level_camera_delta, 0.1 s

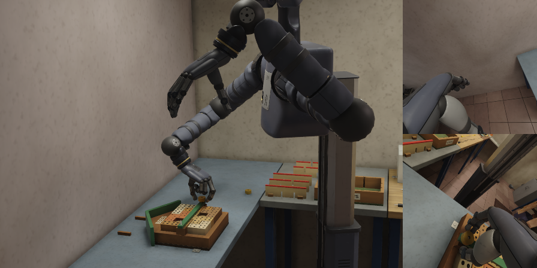R -27 700 1843, 0 100 1, 94 1 -33, 33, tips 15 23 124, 23 71 125, 6 71 125, -10 40 66, -22 39 60. L -10 229 1145, 0 100 0, 100 0 6, 96, tips 15 12 123, 21 -106 124, 4 -106 125, -13 -107 122, -28 -104 102. Base. Camera 797, -1 24 97, 100 4 0

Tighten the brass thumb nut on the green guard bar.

R500500500500500500494t500504500i500496500m500496500r500500499l500501499 L500500500 B500500500
